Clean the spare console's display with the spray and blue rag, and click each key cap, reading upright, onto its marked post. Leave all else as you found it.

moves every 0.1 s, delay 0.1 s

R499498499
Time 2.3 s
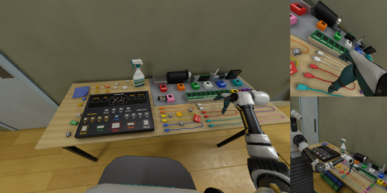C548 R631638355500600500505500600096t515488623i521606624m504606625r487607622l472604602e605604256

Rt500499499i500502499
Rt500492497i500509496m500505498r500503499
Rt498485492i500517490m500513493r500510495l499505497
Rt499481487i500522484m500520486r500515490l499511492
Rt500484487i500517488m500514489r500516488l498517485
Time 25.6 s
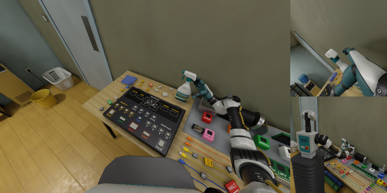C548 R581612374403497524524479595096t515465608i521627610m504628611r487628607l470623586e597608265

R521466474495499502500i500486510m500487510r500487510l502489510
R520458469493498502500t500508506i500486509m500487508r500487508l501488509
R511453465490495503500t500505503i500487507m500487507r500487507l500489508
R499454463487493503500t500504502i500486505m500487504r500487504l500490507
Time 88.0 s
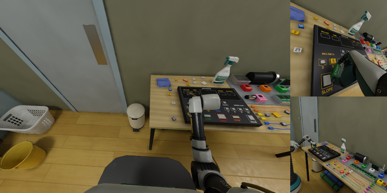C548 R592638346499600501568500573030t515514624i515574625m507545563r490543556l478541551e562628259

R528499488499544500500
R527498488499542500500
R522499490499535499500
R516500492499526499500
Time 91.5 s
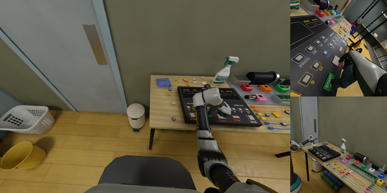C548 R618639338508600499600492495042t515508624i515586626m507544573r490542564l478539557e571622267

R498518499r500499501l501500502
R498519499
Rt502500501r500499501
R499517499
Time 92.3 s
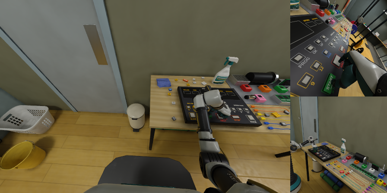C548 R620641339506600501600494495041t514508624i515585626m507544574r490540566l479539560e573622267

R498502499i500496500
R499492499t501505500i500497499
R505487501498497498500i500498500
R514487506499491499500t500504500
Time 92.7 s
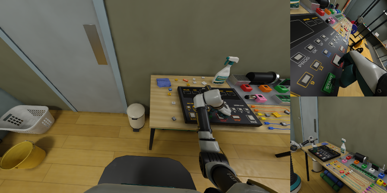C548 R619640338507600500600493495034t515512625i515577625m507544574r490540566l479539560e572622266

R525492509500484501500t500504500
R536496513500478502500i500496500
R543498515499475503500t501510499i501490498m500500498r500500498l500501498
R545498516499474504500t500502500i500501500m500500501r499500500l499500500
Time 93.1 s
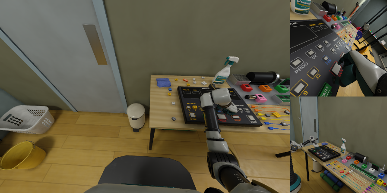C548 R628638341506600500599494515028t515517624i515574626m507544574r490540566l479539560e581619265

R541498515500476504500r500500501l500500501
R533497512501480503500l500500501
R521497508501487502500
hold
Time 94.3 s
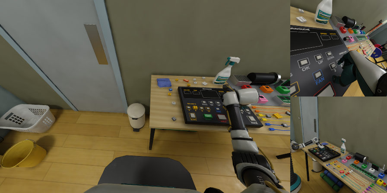C548 R647637348500600499586500550026t515519624i515575626m507544575r490540566l479539560e597609262

B495481523
B495476528
R499498499 B494472533
B494469537
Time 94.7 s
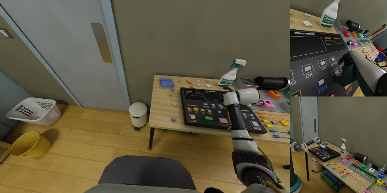C548 R647637348500600499586500550026t515519624i515575626m507544575r490540566l479539560e597609262

B493467540
B493464544
B492461547
B492458550
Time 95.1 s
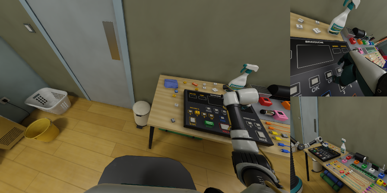C548 R647638348500600499586501550026t515519624i515575626m507544575r490540566l479539560e596609262

B492456552
B492456553
B491455554
B491454556
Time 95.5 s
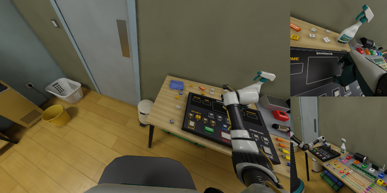C548 R647638348500600499586501550026t515519624i515575626m507544575r490540566l479539560e597609263

B491453556
B491454555
B491455554
B492456552
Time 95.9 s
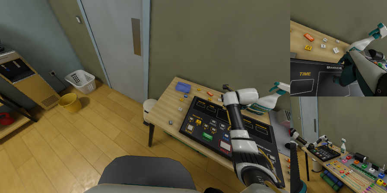C548 R647638349500600499586501550026t515519624i515575626m507544575r490540566l479539560e595609262

B492457551
B492460548
B493462545
B493466541
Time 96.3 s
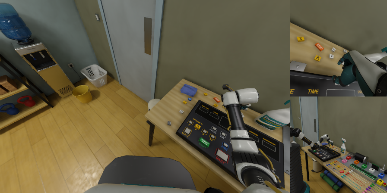C548 R646638348500600499586501550026t515519624i515575626m507544575r490540566l479539560e595609262

B494469538
B494472534
B495475529
B496480524
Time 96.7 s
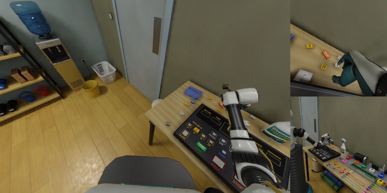C548 R646638348500600499586501550026t515519624i515575626m507544575r490540566l479539560e595609262

B496484520
B497488515
B498492509
hold
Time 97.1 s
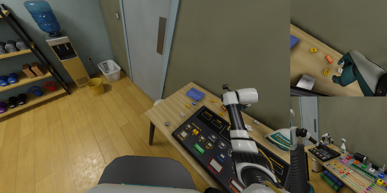C548 R646638348500600499586501550026t515519624i515575626m507544575r490540566l479539560e596609263

hold
hold
hold
hold
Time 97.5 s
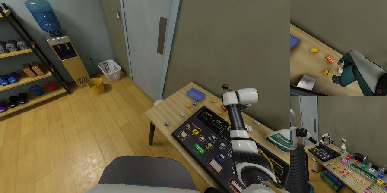C548 R647638348500600499586500550026t515519624i515575626m507544575r490540566l479539560e597609263

R498515501t500506500i500494500
R496531502501499500500
R494541502t500505500i500494500
R496538501t500504500i500494500
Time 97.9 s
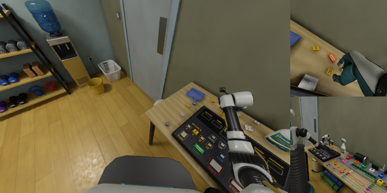C548 R646646349500600500586501551018t515524624i515570626m507544575r490540566l479539560e595611263

R497529500500499500500t500504500i500494500
R499517499t500504500i500494500
R499506499t500504500i501493500
R499501499t500504500i501494500
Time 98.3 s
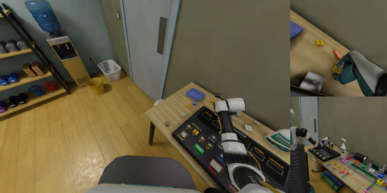C548 R646657350500600500585500552010t515528625i515563626m507544575r490540566l479539560e591614263

Rt500502499i501496499m499500499
Rt500507498i501492497m500500498r500500498l500500499
R498500499500500500500t501511497i502489496m500500497r500500497l501500497
Rt501512497i501489496m500500497
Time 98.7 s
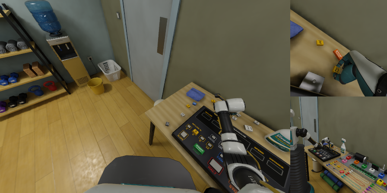C548 R646657350500600500585500552009t515528624i516561626m506544573r490540565l478539559e591614263

Rt501512497i501489497m500500497r500500497l501501497
R499499499t501512497m500500497r500500497
Rm500500497l500500498
Ri502489496m500500497r500500497l500500498
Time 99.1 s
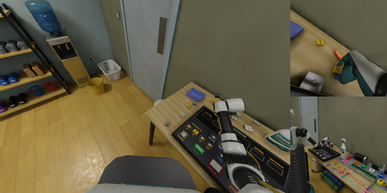C548 R646657350500600500585500552009t515529624i515561626m506544570r490540561l479540555e591614263

R499496499
R499491499m500500497r500501497l500501498
R499477499
R499464499m500500497r499501498l500501498
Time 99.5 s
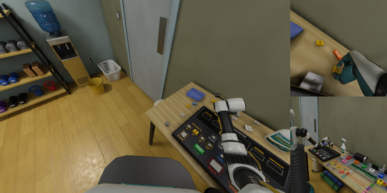C548 R645654349500600500585500552009t515529624i516561625m507544566r491541558l479541553e592613262

R499449498499498500500
R497444496497493500500m500501498r499501499
R492460489491481501500
R487483482486470502500
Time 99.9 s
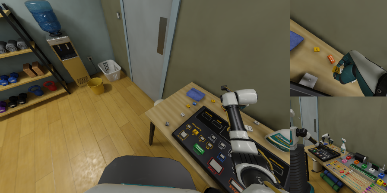C548 R645637348500600497582502557009t515529624i516561625m507545563r490542557l478541552e596610262

R484499478483463502500t502512497m500500499r500502499
R483502477484461502500
R481503477485460502500
R481502478487460502500
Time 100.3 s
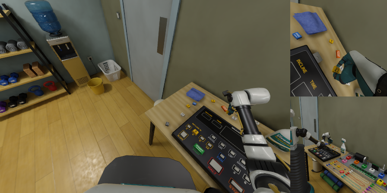C548 R639636339505597476544520588009t516529624i516561625m507545563r490543556l478541551e604606256

R480501478488459503500
R479500478489459503500
R479499477491459503500
R478499477492459504500
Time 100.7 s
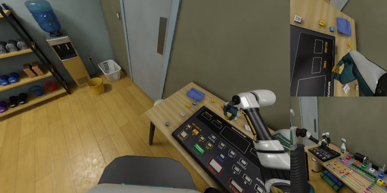C548 R631637330519592467491535593009t516529624i516561625m507545562r490543556l478541551e610601249

R477499477492459505500
R476499478493459505500
R476498477494459506500
R475497476495459507500
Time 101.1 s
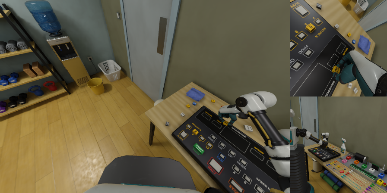C548 R623637322532591472441542569009t516529624i516561625m507545562r490543556l478541551e615596243

R474497475496459509500
R473497475496460510500
R473496475497460511500
R472496474498461512500
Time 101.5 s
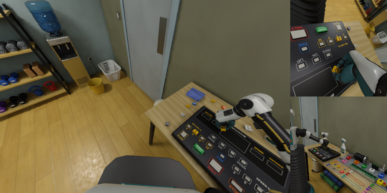C548 R613636312533593485410536523009t516529624i516561625m507545562r490543556l478541551e619589239

R471495472498461514500
R471494472498462515500
R470494471499463517500
R471495470499465518500
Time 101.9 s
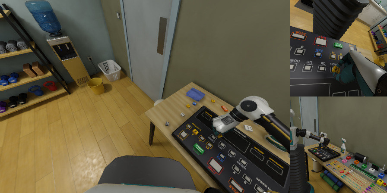C548 R601635302519598498406518471009t516529624i516561625m507545562r490543556l478541551e623582236

R476502476499473515500
R483508483499482511500
R490510491499491506500
R495507496499496502500
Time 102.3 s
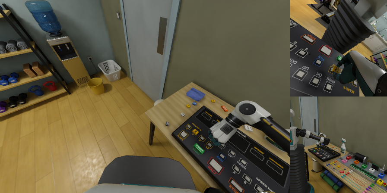C548 R592637293500600500420501440009t516529624i516561625m507545562r490543556l478541551e623581234

R498504500
hold
hold
R499498500500500500500
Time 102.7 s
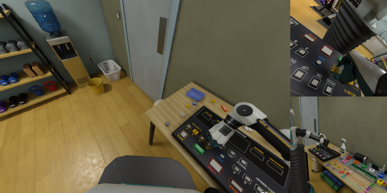C548 R592638293500600500420500439009t516529624i516561625m507545562r490543556l478541551e622584234

hold
hold
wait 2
R499499501
hold
